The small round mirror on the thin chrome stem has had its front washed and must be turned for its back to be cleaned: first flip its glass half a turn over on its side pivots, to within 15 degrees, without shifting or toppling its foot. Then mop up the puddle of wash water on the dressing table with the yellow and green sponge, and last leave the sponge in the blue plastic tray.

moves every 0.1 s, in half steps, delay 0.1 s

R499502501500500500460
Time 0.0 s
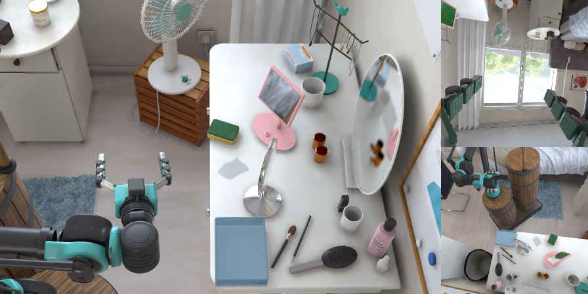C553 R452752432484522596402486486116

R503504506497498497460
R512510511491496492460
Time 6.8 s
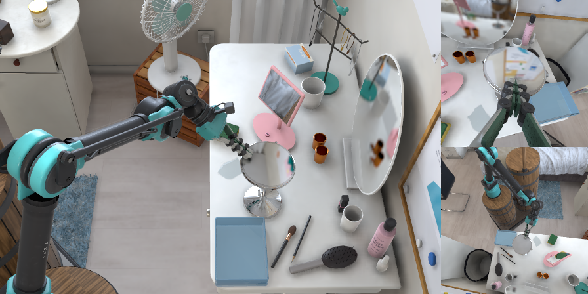C553 R519825486572565475467500406000

R500552500500500497500
R508552497498500496500
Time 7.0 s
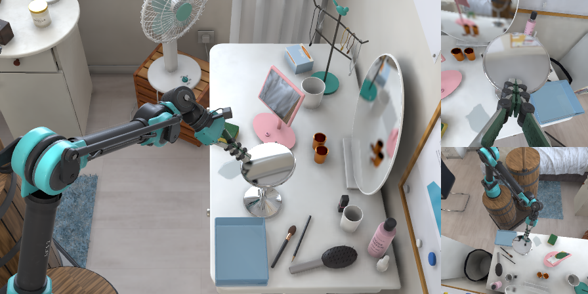C553 R520831486573564475467500405000

R514548494
R518540492499502499500
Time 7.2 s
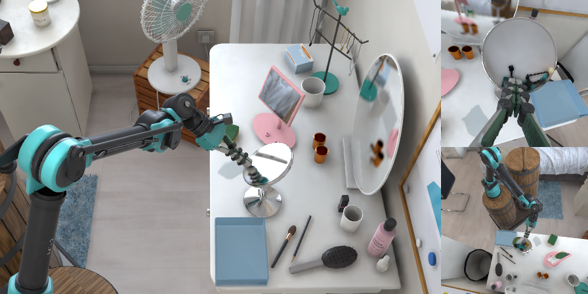C553 R521836485574563475467500405000

R521534492500502497500
R520526494500500497500
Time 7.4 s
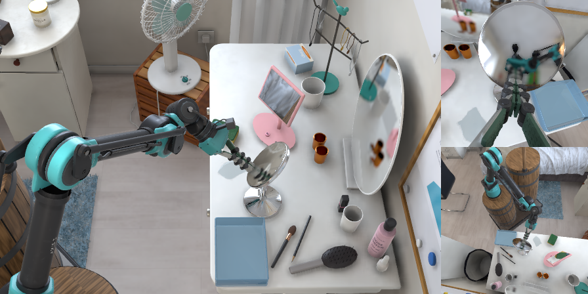C553 R524840484574562474467500406000

R518520492
R514512494499500499500
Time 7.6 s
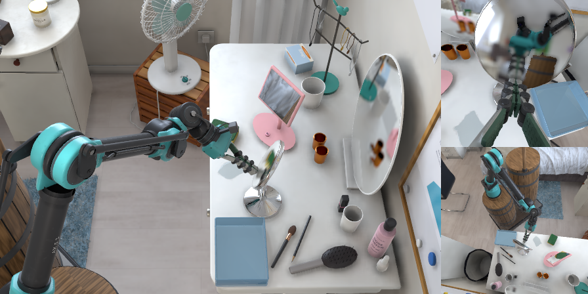C553 R526842483575561474467500406000

R511508494
R506506497499500499500
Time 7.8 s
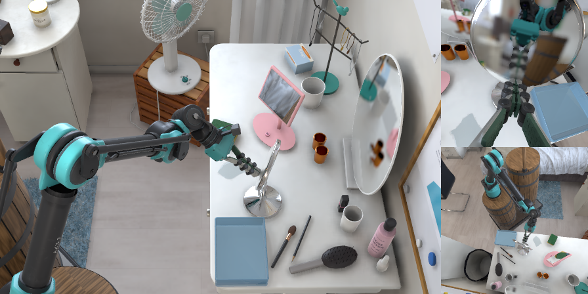C553 R528843483575561474467500406000

hold
hold
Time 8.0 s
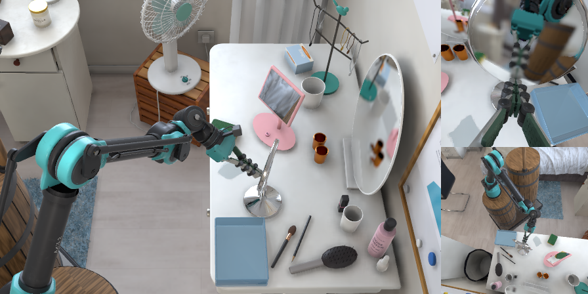C553 R528843483575561473467500406000

hold
R483496506
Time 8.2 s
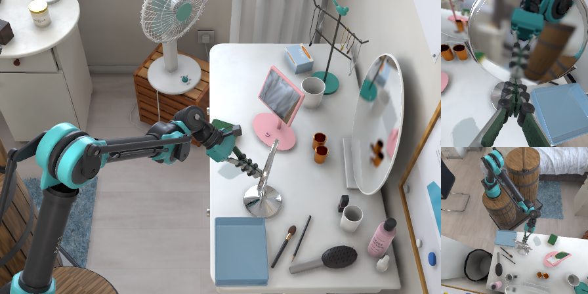C553 R528843483575561473467500406000

R467492513
R446490523
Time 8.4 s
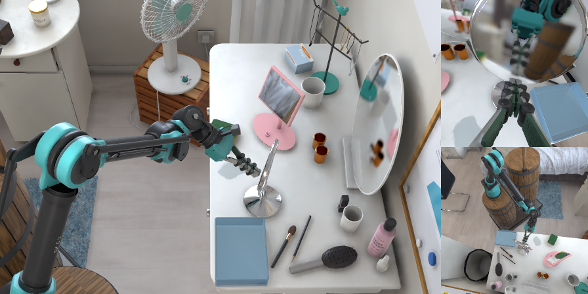C553 R525842484575561473467500406000

R433492534500500500540
R435498552500500500540
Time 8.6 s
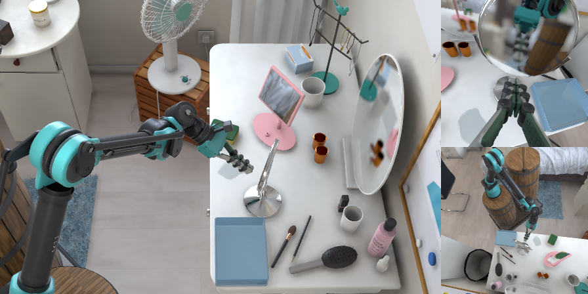C553 R518841487575561474467500406000

R447508566501502501540
R459516582501502501540
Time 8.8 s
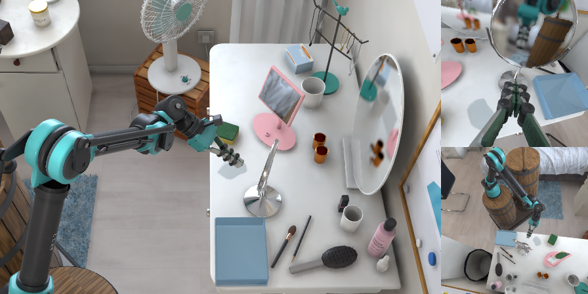C553 R512842494575561473466500406005

R467522595501502501540
R468526599500502503540
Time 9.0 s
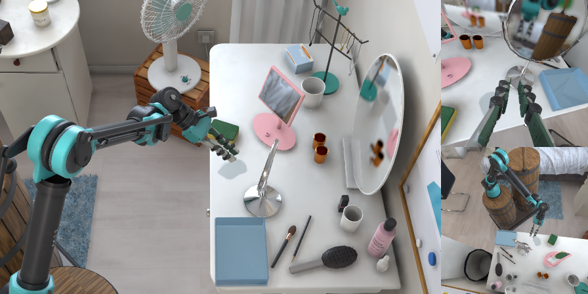C553 R509844504574561473466500406030

R470526597500502503540
R470524597501500501540
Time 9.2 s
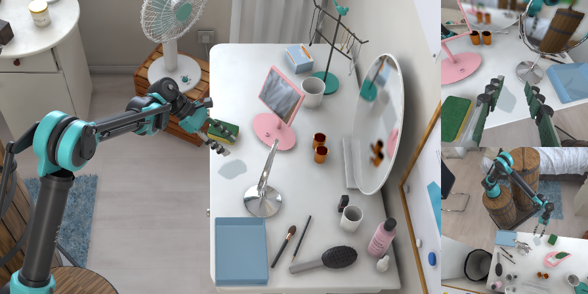C553 R506847515573562472465499406058

R470524597501500501534
R470524597
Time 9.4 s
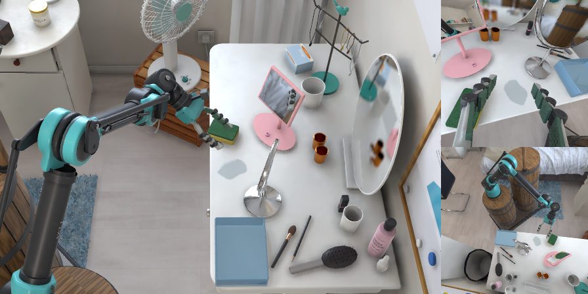C553 R503849525573563472464500407086

R470524597501500501500
R471524590503502503500
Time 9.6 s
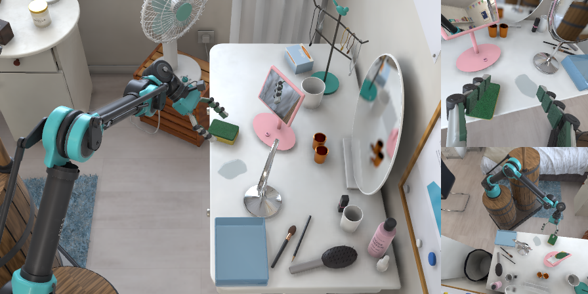C553 R500852536572563472464500407092

R475522580
R480516560
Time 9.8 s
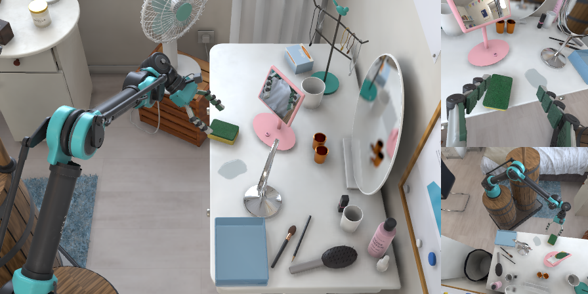C553 R497854545571564471463500407092

R486510539
R492504517
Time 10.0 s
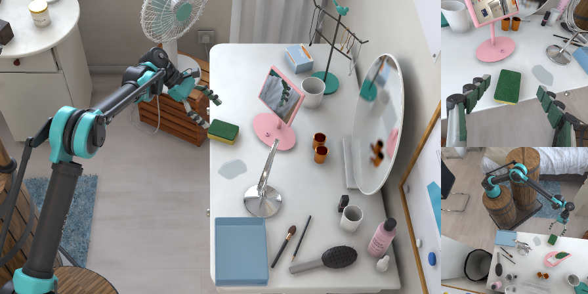C553 R496855549571564472463500407092

hold
hold
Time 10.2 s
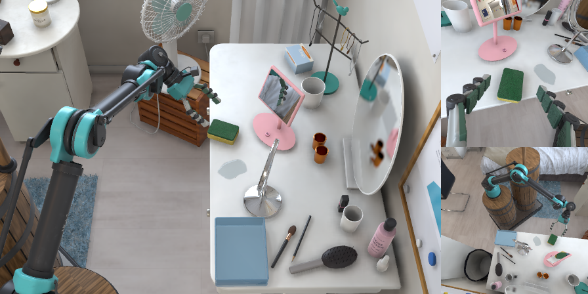C553 R495856550572564472463500407092

hold
R507514498
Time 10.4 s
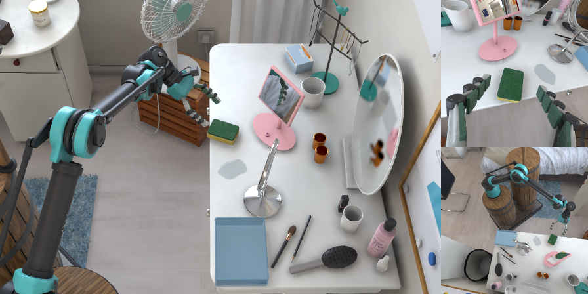C553 R495856550572564472463500407092

R515530495
R524546489
